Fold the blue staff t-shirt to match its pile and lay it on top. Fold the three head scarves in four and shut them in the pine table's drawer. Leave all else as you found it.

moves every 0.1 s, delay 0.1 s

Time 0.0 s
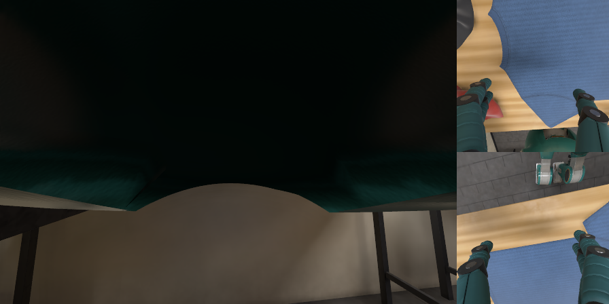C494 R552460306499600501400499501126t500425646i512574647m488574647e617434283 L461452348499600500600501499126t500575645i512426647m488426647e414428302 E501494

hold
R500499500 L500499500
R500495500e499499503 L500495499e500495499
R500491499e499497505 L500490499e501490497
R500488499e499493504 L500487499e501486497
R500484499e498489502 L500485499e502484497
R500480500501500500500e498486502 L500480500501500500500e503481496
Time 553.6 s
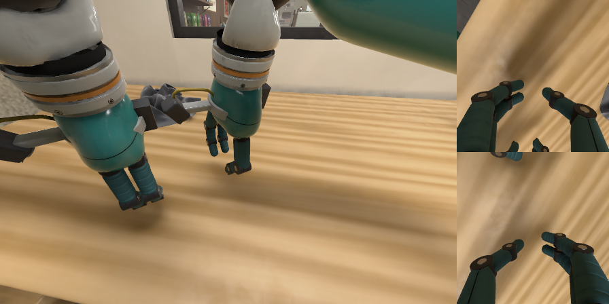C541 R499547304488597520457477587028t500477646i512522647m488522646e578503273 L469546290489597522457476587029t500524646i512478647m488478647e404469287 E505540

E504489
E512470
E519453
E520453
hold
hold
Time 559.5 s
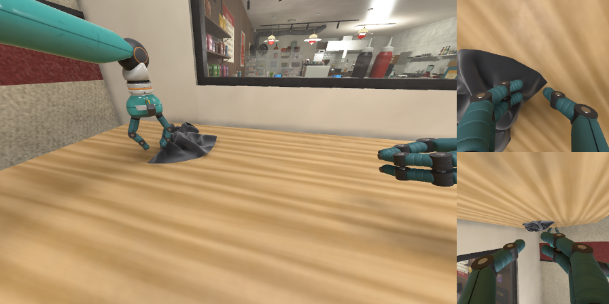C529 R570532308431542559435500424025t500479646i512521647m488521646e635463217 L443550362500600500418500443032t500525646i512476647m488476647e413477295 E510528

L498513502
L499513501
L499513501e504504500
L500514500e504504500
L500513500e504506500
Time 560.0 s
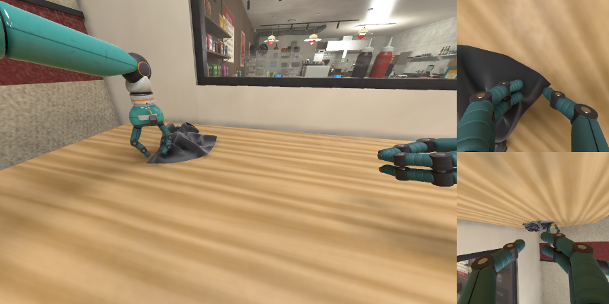C529 R570532308431543559435500424025t500479646i512521647m488521646e635463217 L442558363500600500417500443032t500525646i512476647m488476647e416481295 E510528

L500510499
L499506500
hold
L500502500
hold
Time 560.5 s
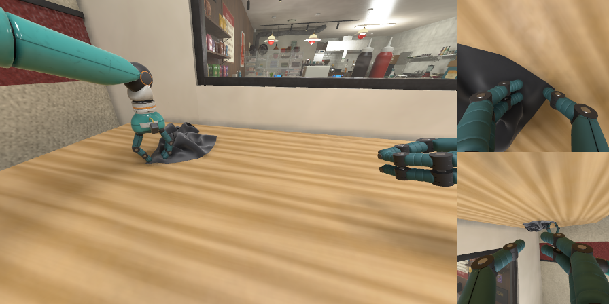C529 R570532308431542559435500424025t500479646i512521647m488521646e635463218 L442562363500600500418500443032t500525646i512476646m488476647e418483295 E510528

hold
hold
L500502500
L500503500
hold
Lm500499500
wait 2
Lt500499500
hold
Li500499501m500499501
hold
Lm500498501
hold
Lt500495500i500505500m500504500
Lm500505500
Lt500495500i500505500
Lt500495500i500505500m500505500
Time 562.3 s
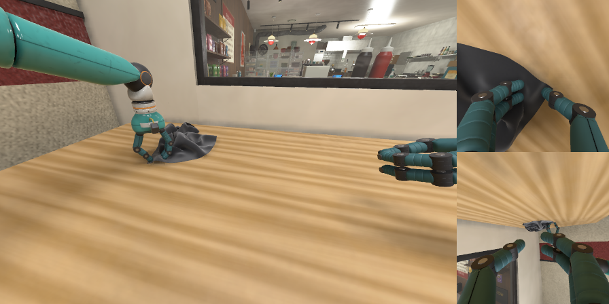C529 R570532308431542559435500424025t500479646i512521647m488521646e635463218 L442562363500600500418500443025t500521645i512479646m488479646e418483295 E510528

Lt500495500i500504500m500505500
Lt500495500i500504500
Lt500495500i500504500m500505500
Lt500496500i500504500m500504500
L500504500t500496500i500504500m500504500
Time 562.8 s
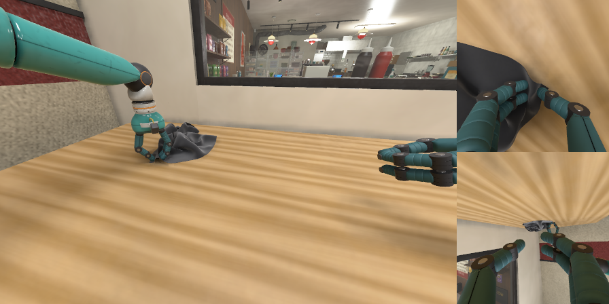C529 R570532308431542559435500424025t500479646i512521647m488521646e635463218 L442562363500600500418500443012t500514645i512485646m488485646e418483295 E510528

Lt500496500i500504500m500504500
L500503499t500496500i500504500m500504500
Lt500496500i500504500m500504500
Lt500496501i500504501m500504501
Li500504500m500504500
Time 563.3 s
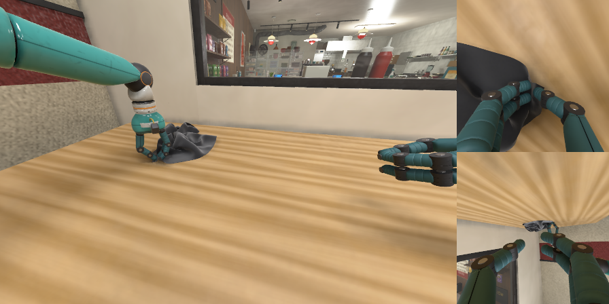C529 R570532308431542559435500424025t500479646i512521647m488521646e635463218 L442562363500600500418500443001t500509645i512490646m488491646e418483295 E510528

Lt500501500i500505500m500506500
Li500507499m500507499
Lm500502499
Li500507499
Lt500492497i500505497m500506497
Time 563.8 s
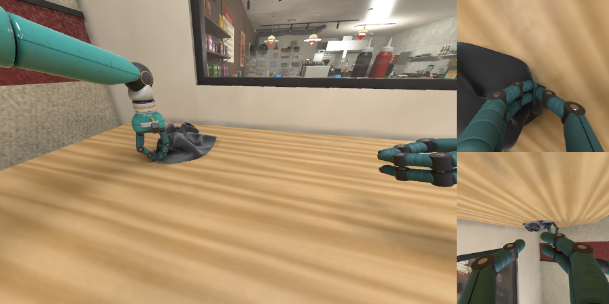C529 R570532308431542559435500424025t500479646i512521647m488521646e635463218 L442562363500600500418500443000t500511646i512495647m488492647e418483295 E510528

L499503499t500487495i500508496m500511496
Lt500482492i500511494m500515494
Lt500483492
L499504499
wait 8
L499503499
hold
hold
L499504500
hold
hold
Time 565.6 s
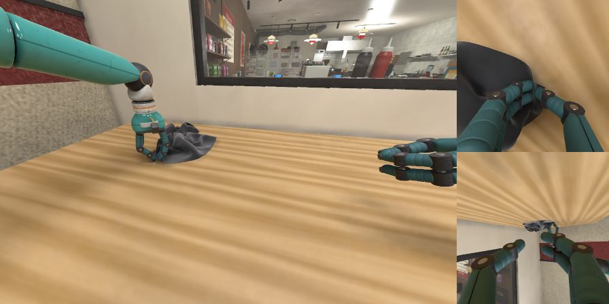C529 R570532308431542559435500424025t500479646i512521647m488521646e635463218 L442562363500600500418500443000t500510646i512494647m488493647e418483295 E510528

hold
L500500499
L500496499
L500488500
L501481499
L502479498500502498500
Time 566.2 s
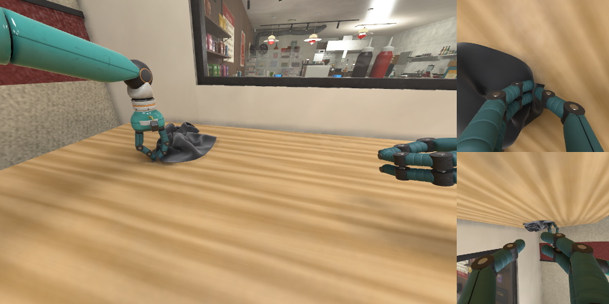C529 R570532308431542559435500424025t500479646i512521647m488521646e635463217 L442559363500600500417500444000t500510646i512494647m488493647e417482295 E510528

L502480498500505496500
L502480498500508495500
L503481497500509495500
L504481497500509494500
L504481497499509494500
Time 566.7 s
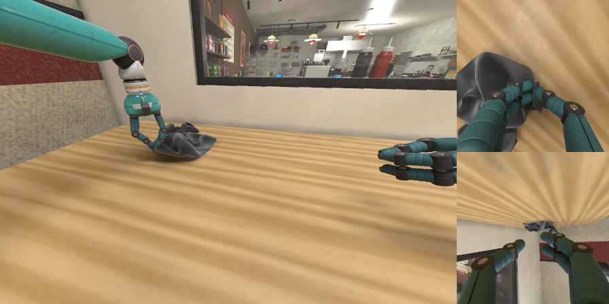C529 R570532308431542559435500424025t500479646i512521647m488521646e635463217 L444547361507600500411507454000t500510646i512494647m488493647e409476293 E510528

L505482496499509494500
L505483496500508495500
L504487497500506496500
L503492498500504497500
L502496499
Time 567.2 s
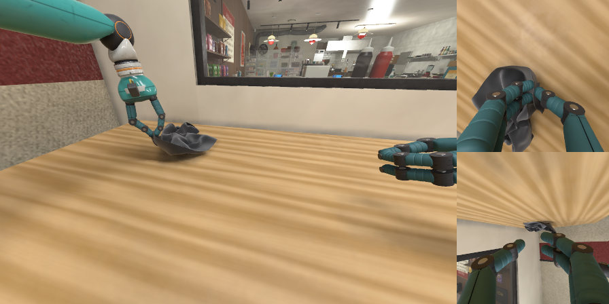C529 R570532308431542559435500424025t500479646i512521647m488521646e635463217 L446538360516599499407514467000t500510646i512494647m488493647e407473292 E510528

hold
hold
hold
L500501500500501500500
hold
hold
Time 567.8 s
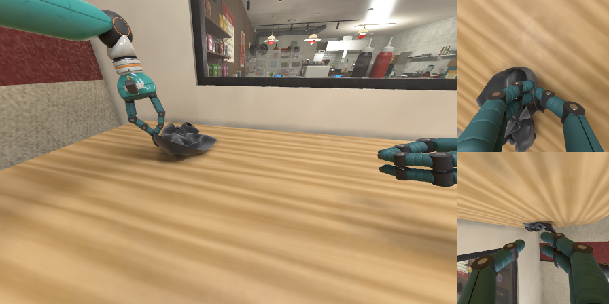C529 R570532308431542559435500424025t500479646i512521647m488521646e635463217 L447537359517598498406516468000t500510646i512494647m488494647e406473292 E510528

hold
hold
hold
L500500500
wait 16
L501495499501502498500e497494499
L503488498502504496500
L505478498503508493500
L507473496503511491500
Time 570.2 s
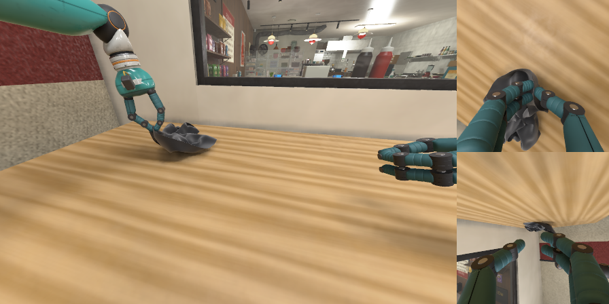C529 R570532308431542559435500424025t500479646i512521647m488521646e635463217 L448534359521598499406520473000t500510646i512494647m488494647e405471292 E510528

L509469495504512489500
L510468494505512489500
L511469494504512489500
L512469494504512489500
L514469493507512491500
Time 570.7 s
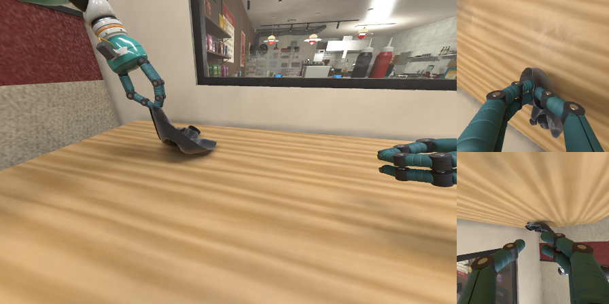C529 R570532308431542559435500424025t500479646i512521647m488521646e635463217 L454516356540591500409540497000t500510646i512494647m488494647e399468288 E510528

L515469491509511492500
L516468489511510493500e487489491
L517468488511510494500e487488491
L518469487511509494500e489491492
L520471487511509494500
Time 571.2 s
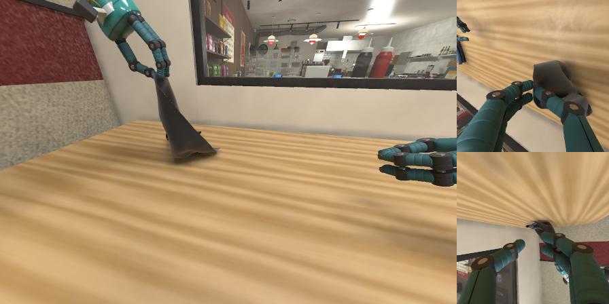C529 R570532308431543559435500424025t500479646i512521647m488521646e635463218 L464497349554584508418550527000t500510646i512494647m488494647e391462284 E510528

L520469486512509494500
L520472485511509494500
L520472485511509494500
L521472485511508494500
L522473485511509494500
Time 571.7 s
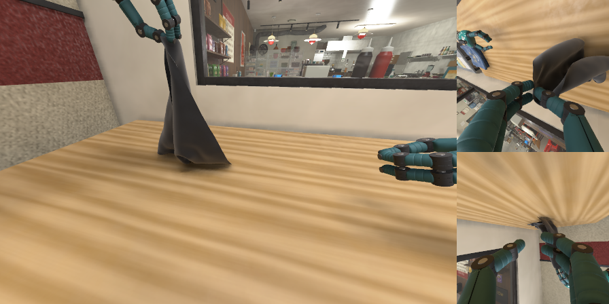C529 R570532308431542559435500424025t500479646i512521647m488521646e635463217 L474482342563576515428550549000t500510646i512494647m488494647e389460281 E510528

L522473485511509494500
L522473485511509494500e500494499
L522473485511509495500
L522473484512508496500
L523473484512507497500
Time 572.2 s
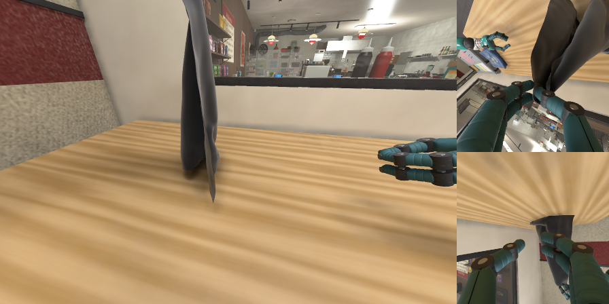C529 R570532308431542559435500424025t500479646i512521647m488521646e635463217 L487467334573565519443544570000t500510646i512494647m488493647e388457280 E510528

L524473485513507498500
L524474484513507499500
L525475484513507500500
L525475484513507499500
L525475484513506499500e513487505
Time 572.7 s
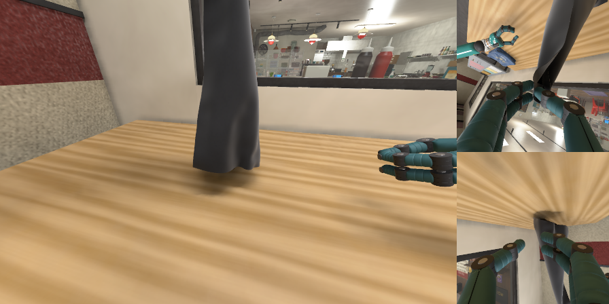C529 R570532308431542559435500424025t500479646i512521647m488521646e635463217 L500453325578558524455525585000t500510646i512494647m488493647e393453283 E510528

L525476484513506499500e514485505
L526476484513507499500
L526479485512506500500
L519482488510504500500
L513489492507503499500
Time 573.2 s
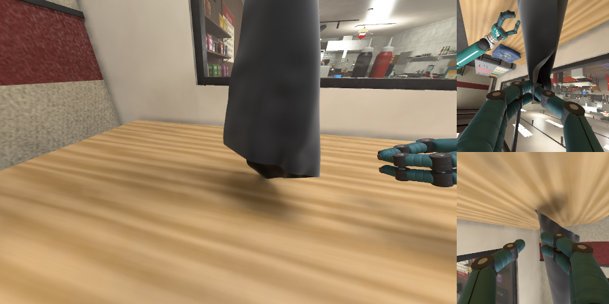C529 R570532308431542559435500424025t500479646i512521647m488521646e635463217 L514440316581551528465504594000t500510646i512494647m488493647e401446287 E510528

L506495496503502499500
hold
hold
hold
hold
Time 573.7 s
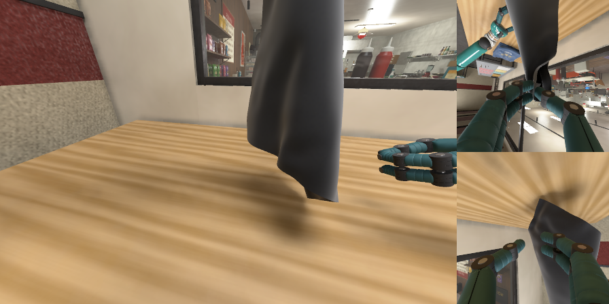C529 R570532308431542559435500424025t500479646i512521647m488521646e635463217 L517438315582550528467500595000t500510646i512494647m488493647e404445288 E510528

hold
hold
hold
hold
hold
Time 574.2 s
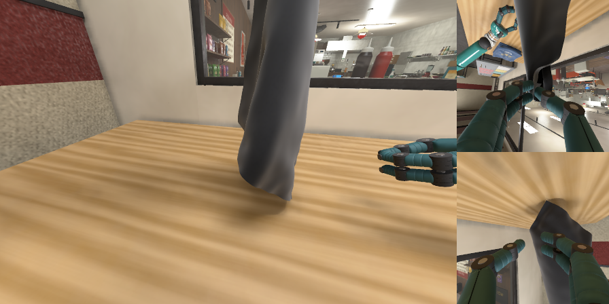C529 R570532308431542559435500424025t500479646i512521647m488521646e635463217 L517438315582550528467500595000t500510646i512494647m488493647e404445288 E510528

hold
hold
hold
hold
hold
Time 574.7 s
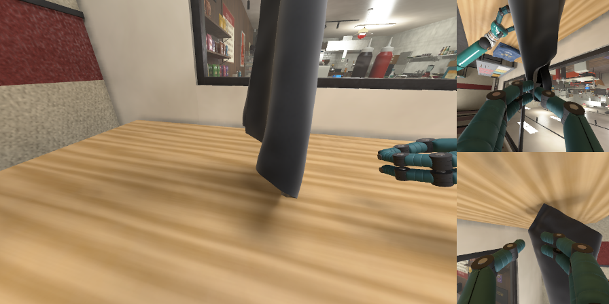C529 R570532308431542559435500424025t500479646i512521647m488521646e635463217 L517438315582550528467500594000t500510646i512494647m488493647e404445288 E510528

hold
hold
hold
hold
hold
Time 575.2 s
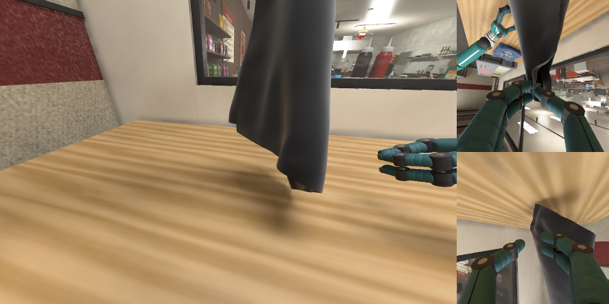C529 R570532308431542559435500424025t500479646i512521647m488521646e635463217 L517438315582550528467500594000t500510646i512494647m488493647e404445288 E510528

hold
hold
hold
hold
hold
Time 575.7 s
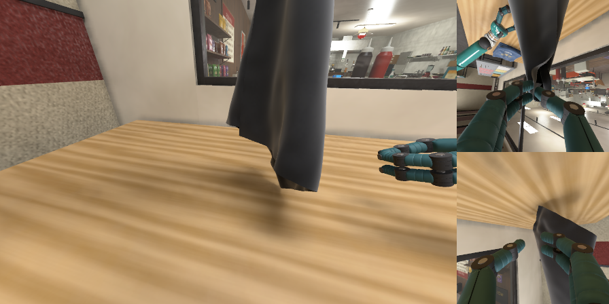C529 R570532308431542559435500424025t500479646i512521647m488521646e635463217 L517438315582550528467500594000t500510646i512494647m488493647e404445288 E510528

hold
hold
hold
hold
hold
